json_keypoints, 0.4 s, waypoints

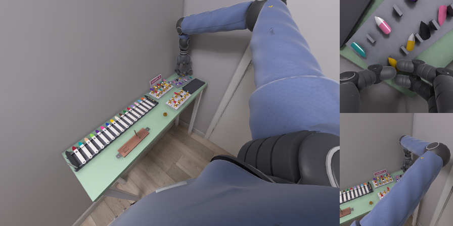R 902 -519 21, 1 -5 -100, 51 86 -4, 0, tips 0 -12 158, 15 9 160, -15 7 159. Base. Camera 127 -39 571, 58 -27 -77, -42 -91 0
{"arm": {"points": [900.1, -513.7, 140.5, 896.6, -528.1, 21.0, 906.8, -510.9, 20.3], "thumb": [0.0, -11.8, 158.3], "index": [15.2, 9.1, 160.2], "middle": [-15.2, 7.5, 159.4]}, "base": [0.0, 0.0, 0.000]}

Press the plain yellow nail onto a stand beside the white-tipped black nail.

{"arm": {"points": [891.5, -508.7, 150.1, 888.2, -523.1, 30.6, 898.0, -505.7, 29.9], "thumb": [0.0, -8.7, 157.2], "index": [15.2, 6.4, 159.4], "middle": [-15.2, 5.1, 159.3]}}
